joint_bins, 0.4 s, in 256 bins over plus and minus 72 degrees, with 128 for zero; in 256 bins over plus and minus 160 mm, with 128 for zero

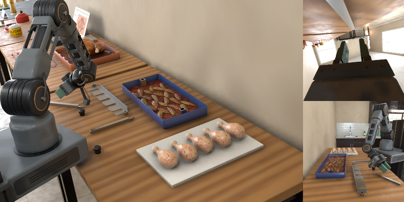R joints -27 43 111 79 56 31, 380 338 72, -29 77 -57, -94 -35 0, 31. Torso joints 579. Base. Camera -411 -1056 734, 62 65 -44, 69 -72 -10

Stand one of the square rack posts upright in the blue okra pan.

123 141 122 137 125 120 71 128 128 128 128
